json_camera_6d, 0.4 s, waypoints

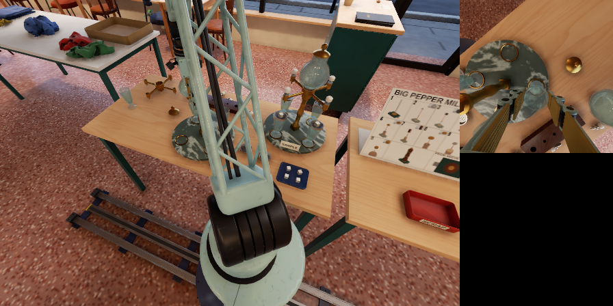R -182 -260 956, 0 63 78, -37 -72 58, 56. Base. Camera 727, 0 -62 -78
{"arm": {"position": [-0.182, -0.260, 0.956], "rotation": [-0.927, 0.290, -0.237, -0.374, -0.724, 0.579], "gripper": 0.056}, "base": [0.000, 0.000, 0.000]}

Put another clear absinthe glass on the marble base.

{"arm": {"position": [-0.182, -0.255, 0.961], "rotation": [-0.927, 0.291, -0.236, -0.375, -0.725, 0.578], "gripper": 0.051}, "base": [0.000, 0.000, 0.000]}
